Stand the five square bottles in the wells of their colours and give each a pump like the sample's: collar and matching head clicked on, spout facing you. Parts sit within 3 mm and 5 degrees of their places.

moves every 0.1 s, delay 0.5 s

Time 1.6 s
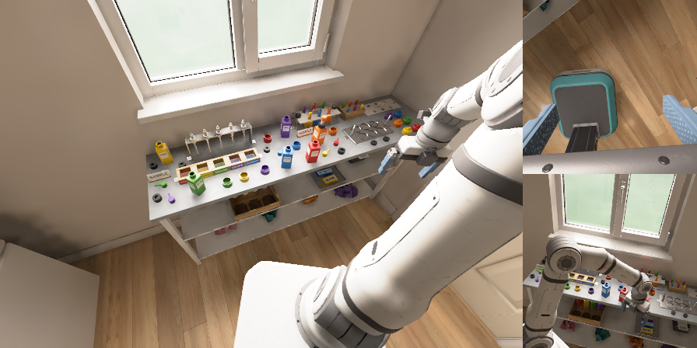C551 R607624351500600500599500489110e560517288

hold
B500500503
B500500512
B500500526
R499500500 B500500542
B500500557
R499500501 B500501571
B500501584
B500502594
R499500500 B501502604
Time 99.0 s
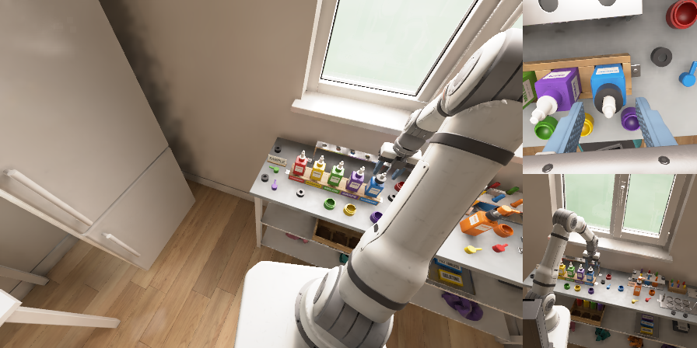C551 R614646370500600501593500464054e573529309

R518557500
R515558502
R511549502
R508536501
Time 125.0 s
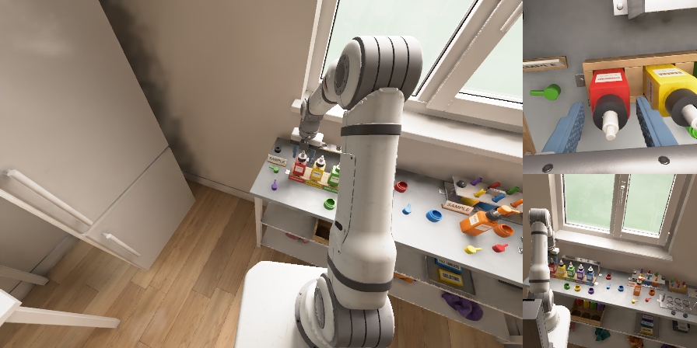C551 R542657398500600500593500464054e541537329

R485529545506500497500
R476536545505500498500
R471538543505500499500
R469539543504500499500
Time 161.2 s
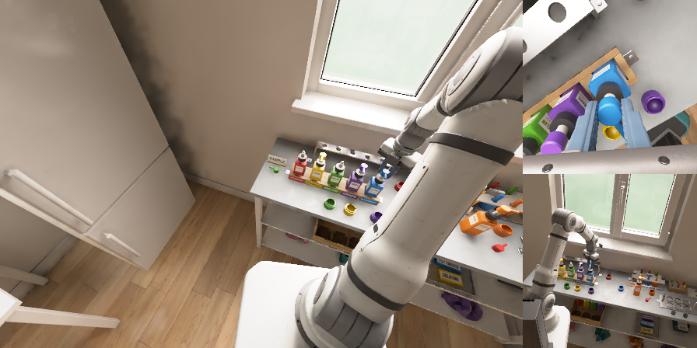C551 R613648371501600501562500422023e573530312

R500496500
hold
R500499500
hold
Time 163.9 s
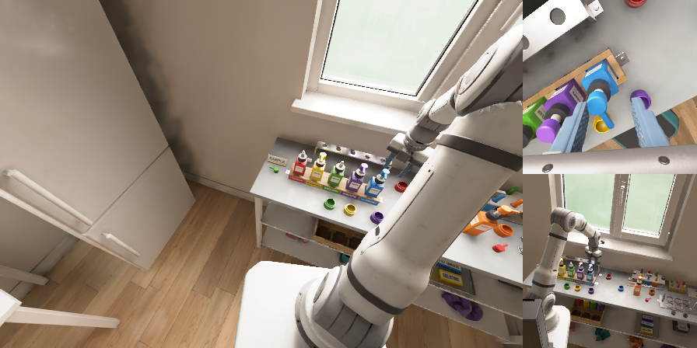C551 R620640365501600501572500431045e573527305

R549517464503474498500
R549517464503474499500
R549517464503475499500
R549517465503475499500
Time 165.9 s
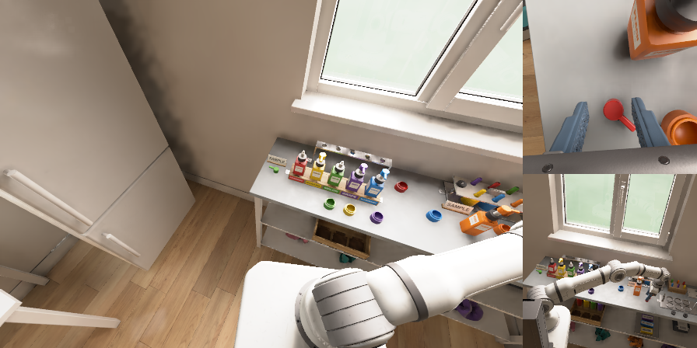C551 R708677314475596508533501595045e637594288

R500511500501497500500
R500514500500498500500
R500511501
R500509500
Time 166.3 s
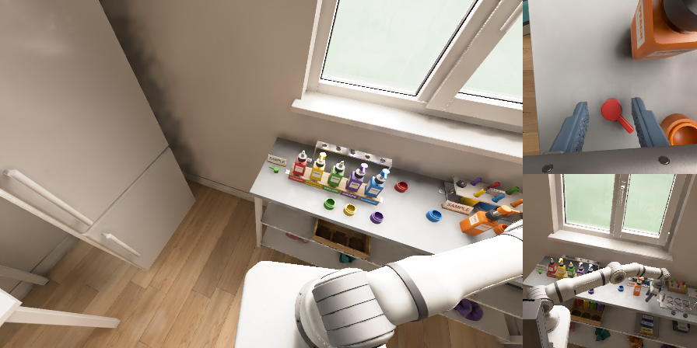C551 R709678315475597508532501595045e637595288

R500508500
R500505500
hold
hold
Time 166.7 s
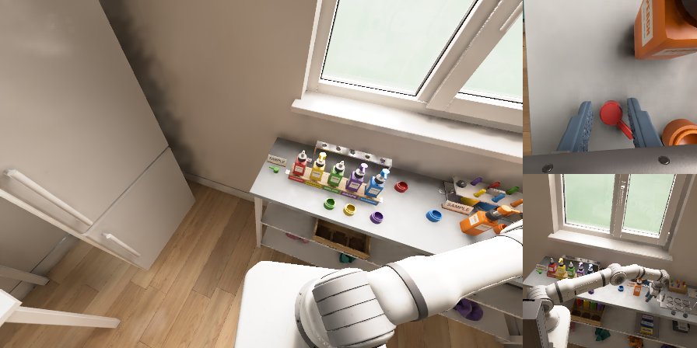C551 R709682315475596507529500596036e637598288

R500500500500500500464
hold
hold
hold
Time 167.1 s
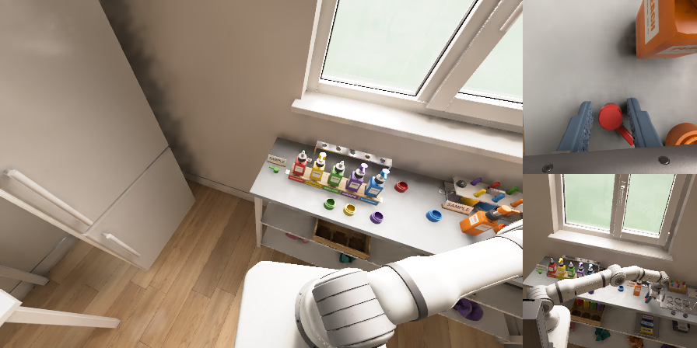C551 R709685315475597507529500596036e638600288

hold
hold
R500498500
R499489500500503500500
R497478499500508500500
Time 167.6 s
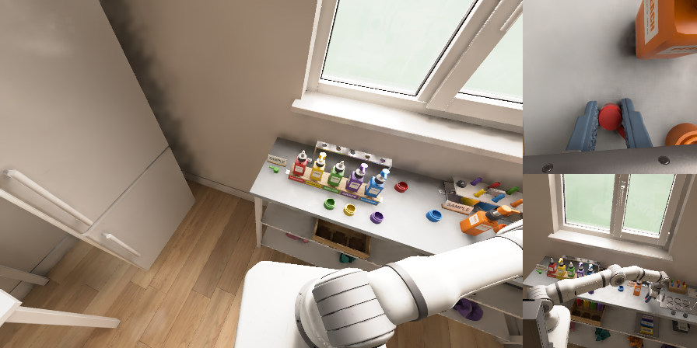C551 R709685315475597507529500596024e638600288

R490467499500521500500
R481463500500534500500
R467461503500538500500
R456464507500535500500
R449470515500528500500
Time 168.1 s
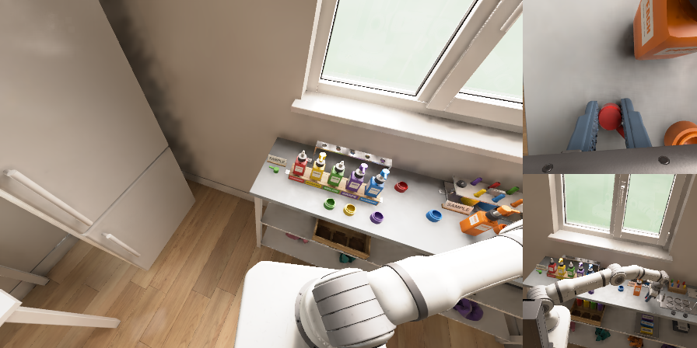C551 R708680315475597509534500594023e637595288

R446477522500522501500
R445481527500518502500
R446482529500516501500
R447483530499516501500
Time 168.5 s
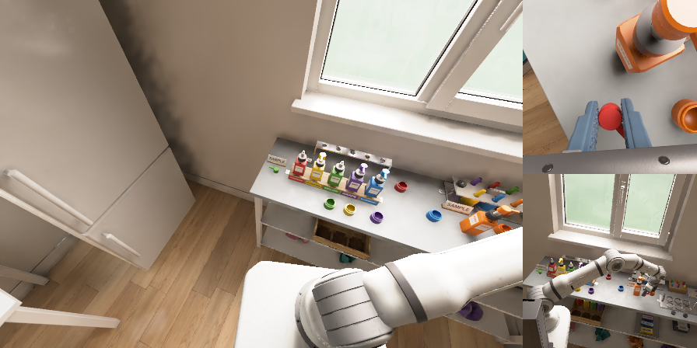C551 R699667316482597519571499571023e631573285

R447483530500516501500
R447483530500516501500
R447483530500516500500
R447483530500517500500
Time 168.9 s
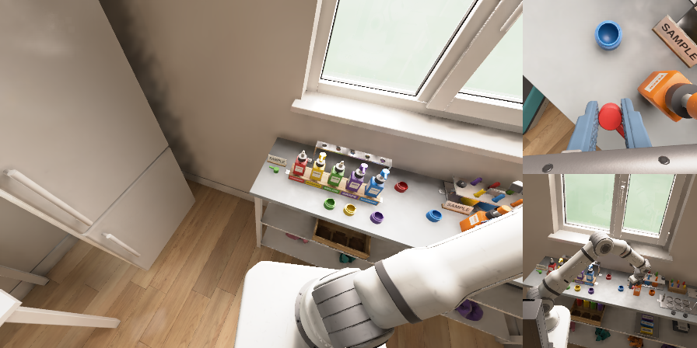C551 R674656326490597524591499542023e610544288

R448483530500517501500
R448483529500517501500
R448483529500517501500
R447484530500518500500
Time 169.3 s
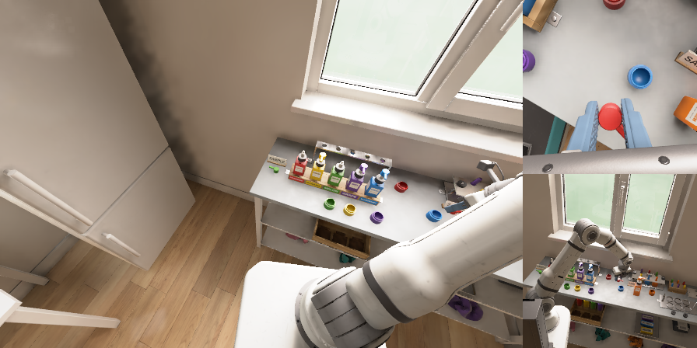C551 R651649339495597525598500520023e593531291

R447485530500518500500
R447489530501518500500
R446493530501517501500
R445497530500517501500
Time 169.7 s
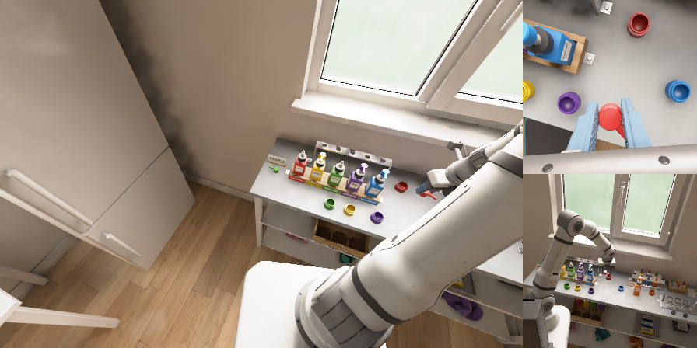C551 R629642351502597526600500495023e576523292

R446499531500518501500
R446500530500518501500
R445500530501518501500
R445500530501518500500
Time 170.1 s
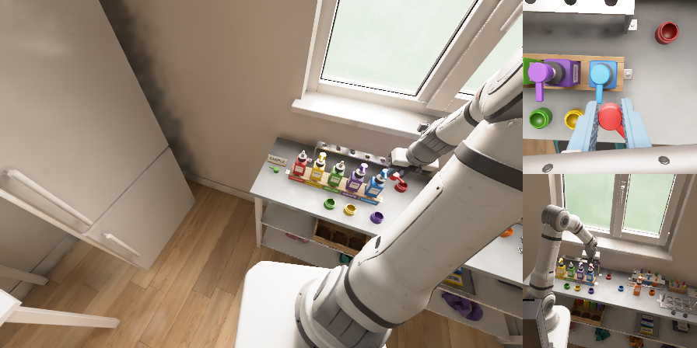C551 R610638362508596525596499472023e565520293

R445501530500519500500
R446501530500519501500
R446501529500518501500
R447501528500518501500
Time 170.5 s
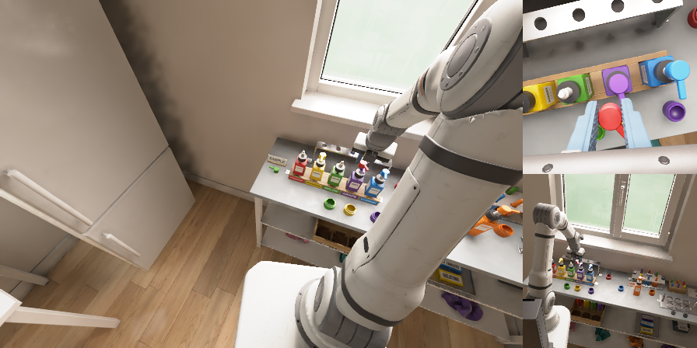C551 R584637377514597522585500447023e553519298

R450502527501517500500
R462505521501513500500
R475507512500509501500
R488506505
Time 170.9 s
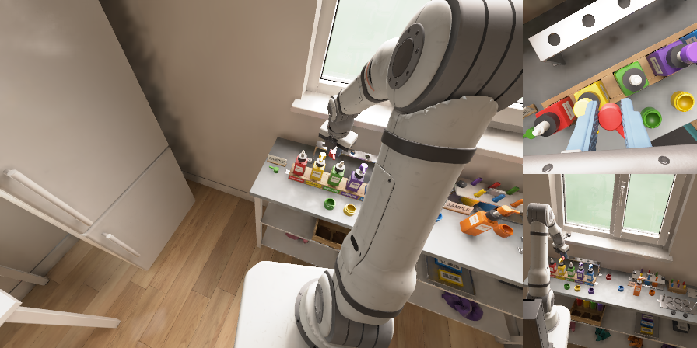C551 R561638389520597517568499426023e544522307

R496503503
R499500501
hold
hold
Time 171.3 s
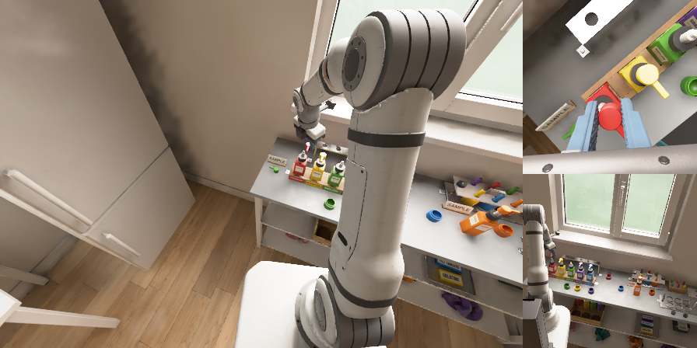C551 R545639397523596514553499415023e538526314

hold
R501507500500501500500
R502513500
R502515501
R501513500
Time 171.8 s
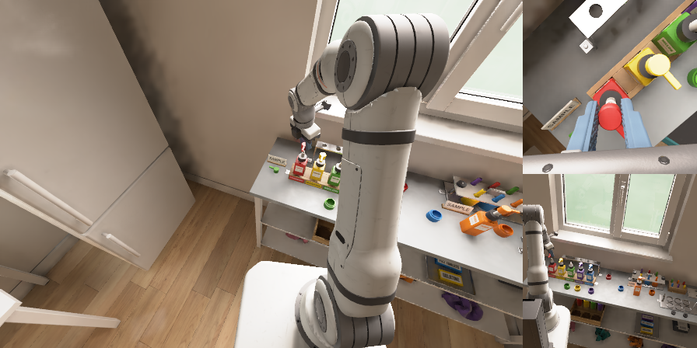C551 R543640398522597513551500414023e536528317

R500513499
R500515499
R500517499500500500500
R500517500
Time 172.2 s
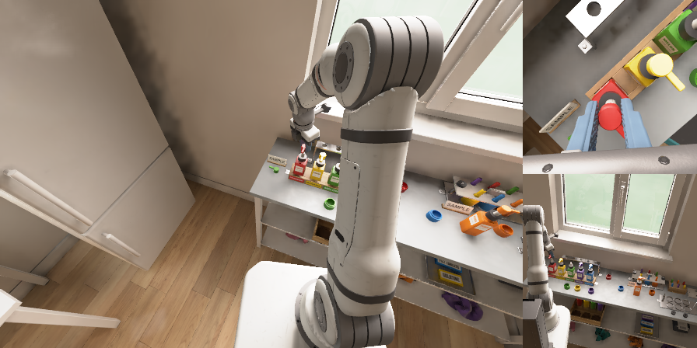C551 R544644399522597513550500414023e536529319

R500515499
R500514500
R500509500
R500504499
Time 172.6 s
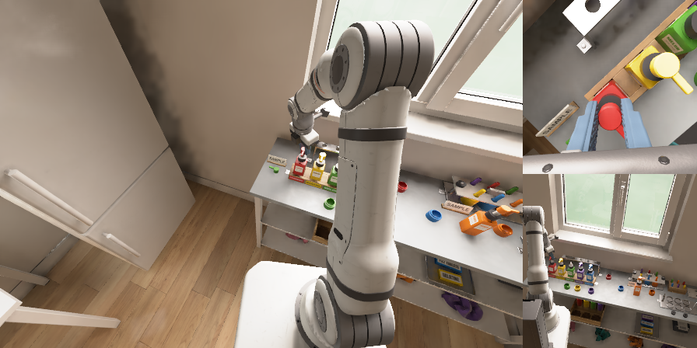C551 R544648399522596514551501414023e536531321

R500499500
R500495500
hold
R501497500
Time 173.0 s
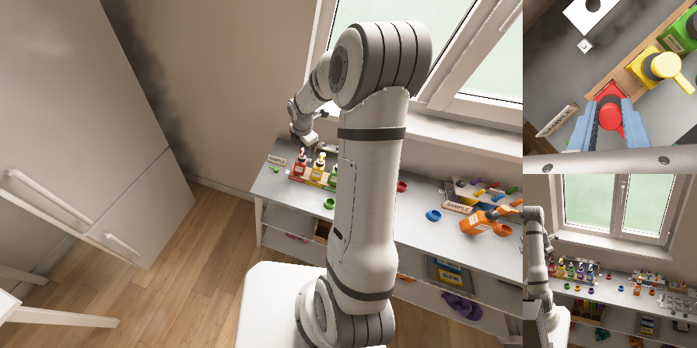C551 R543648399523596514551501414023e536531322

hold
R500499500
hold
hold
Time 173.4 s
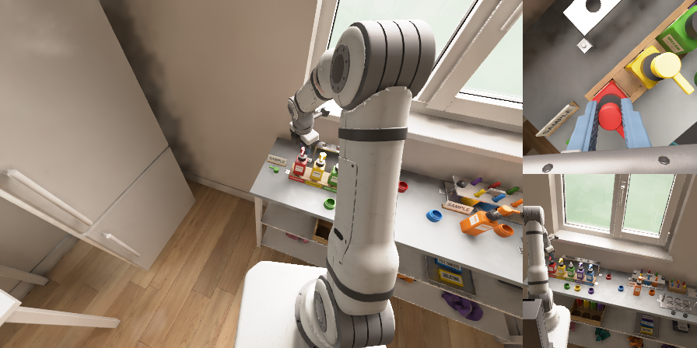C551 R544646399522597513551500414023e536530320

hold
hold
hold
R500502500
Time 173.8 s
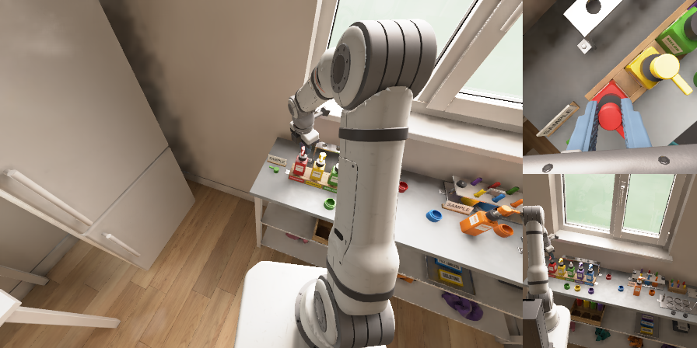C551 R544646399522597513551500414023e536530320

R500505500
R500505500
hold
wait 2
R500501500500500500522
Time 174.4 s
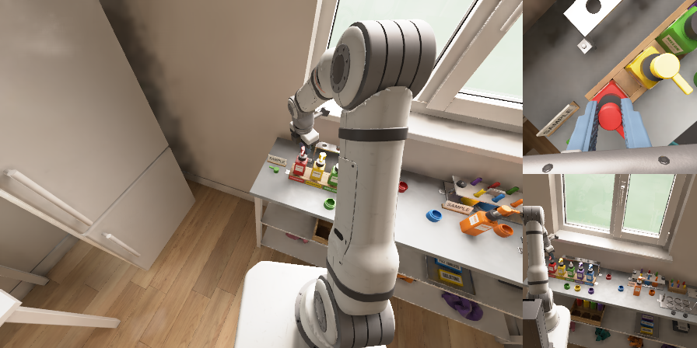C551 R544647399522597513551500414023e536530320

hold
R500500500
hold
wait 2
R500498500
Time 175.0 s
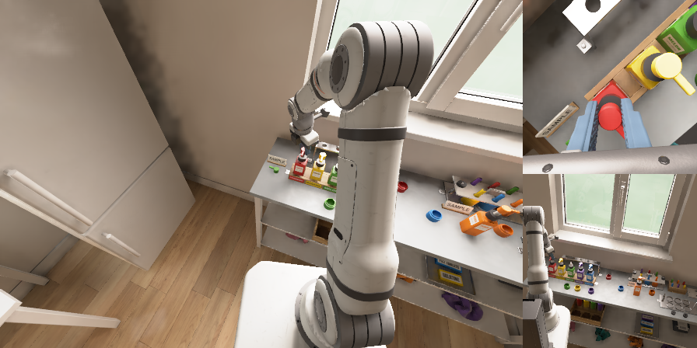C551 R544648399522597514551500414025e536531321

R499490500
R497481500500498500500
R488477503499490501500
R476481508498480503500
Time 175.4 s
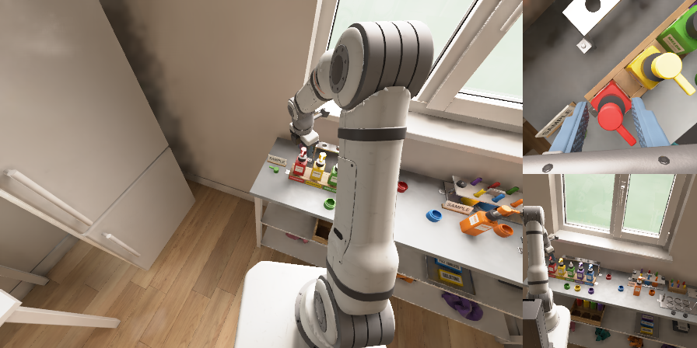C551 R544648399522597513551500414045e536531321

R466493511496471504500
R462507511495465505500
R467525508494463505500
R474539503493462504500
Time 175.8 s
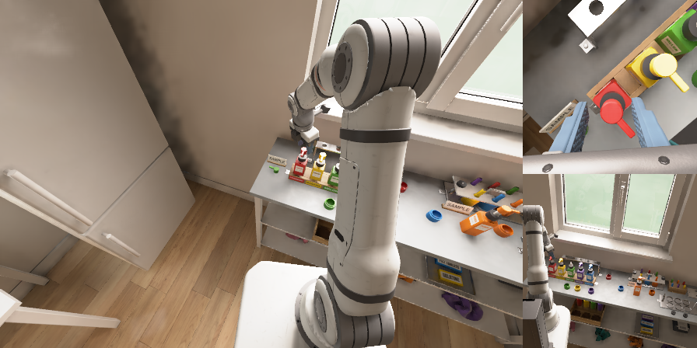C551 R542641400521597514555500417045e536528318

R480548500493462503500
R483552498493463502500
R486554497493464501500
R487552497494466500500
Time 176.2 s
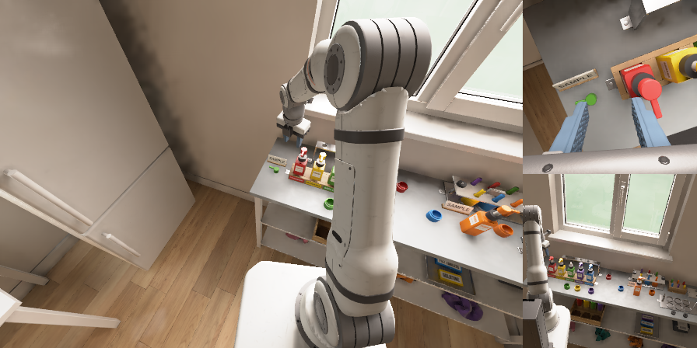C551 R529641403510598515584500445045e534529319

R491541498496474500500
R495529498497483500500
R498514499
hold
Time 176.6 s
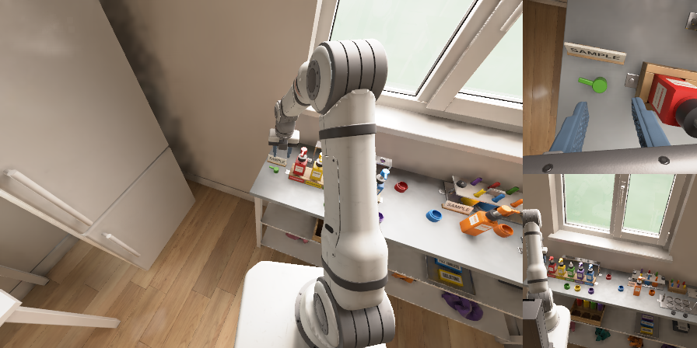C551 R520665403500600505600500502045e530542334

hold
R500499499500500500500
R500501500500500500491
R500506500500501499500
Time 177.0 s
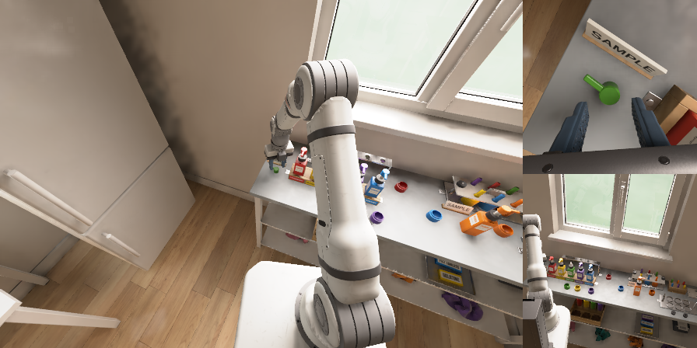C551 R517678402499600500596501529045e528550340

R500511500
R500512500500501500500
R500511500
R501510500
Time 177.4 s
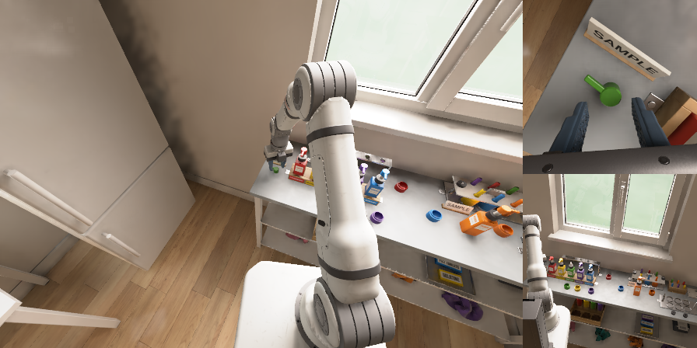C551 R517678402499600500596501529045e528551341

R500508500
R500504500
R500501500
hold
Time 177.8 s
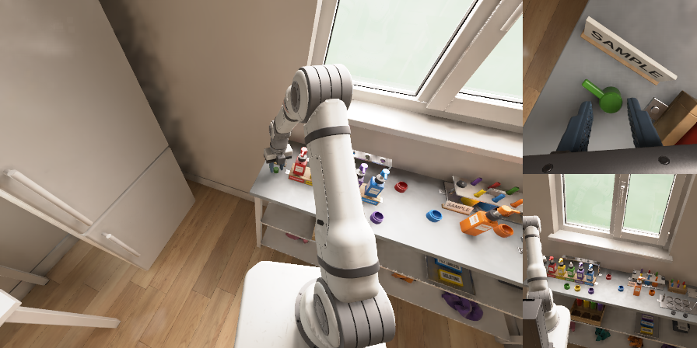C551 R517683402500600500596500528036e527553343

hold
hold
R500500500500500500464
hold
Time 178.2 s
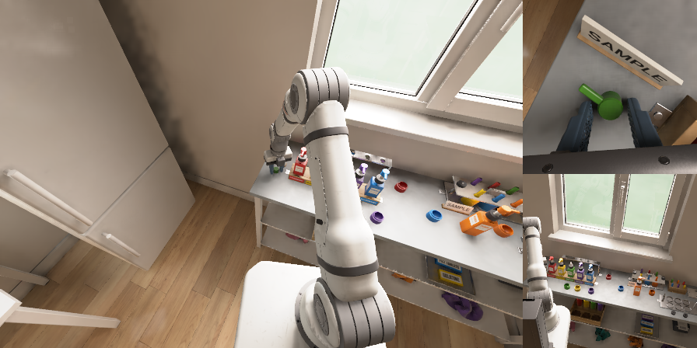C551 R517685403500600500596500528036e527555344

hold
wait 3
R500498499
R500489499500499500500
R501478498500496500500
